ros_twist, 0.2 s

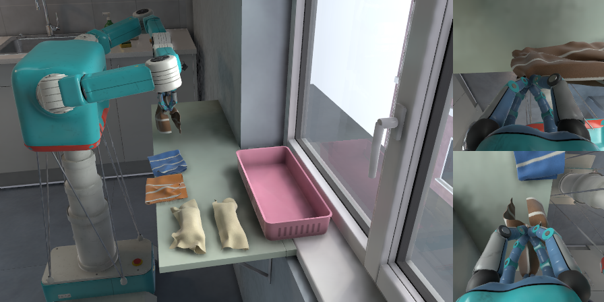R 364 13 172, 0 6 -100, -73 68 4, 8, tips 0 -10 123, 6 0 122, 0 11 123, -7 0 123. L 356 177 171, -1 -7 -100, 73 -69 4, 4, tips 0 11 121, 1 0 123, 0 -7 122, -11 0 121. Base. Camera 376 -1494 768, 12 88 -47, 99 -14 -1

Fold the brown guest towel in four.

right_twist: {linear: {x: -0.036, y: -0.001, z: -0.005}, angular: {x: -0.07, y: 0.07, z: -0.13}}
right_gripper: {position: 0.000}
right_thumb: {thumb_x: 0.000, thumb_y: 0.000, thumb_z: 0.000}
right_index: {index_x: 0.000, index_y: 0.000, index_z: 0.000}
right_middle: {middle_x: 0.000, middle_y: 0.000, middle_z: 0.000}
right_ring: {ring_x: 0.000, ring_y: 0.000, ring_z: 0.000}
left_twist: {linear: {x: -0.032, y: -0.001, z: -0.002}, angular: {x: 0.02, y: 0.08, z: 0.00}}
left_gripper: {position: 0.000}
left_thumb: {thumb_x: 0.000, thumb_y: 0.000, thumb_z: 0.000}
left_index: {index_x: 0.000, index_y: 0.000, index_z: 0.000}
left_middle: {middle_x: 0.000, middle_y: 0.000, middle_z: 0.000}
left_ring: {ring_x: 0.000, ring_y: 0.000, ring_z: 0.000}
cmd_vel: {linear: {x: 0.000, y: 0.000}, angular: {z: 0.00}}
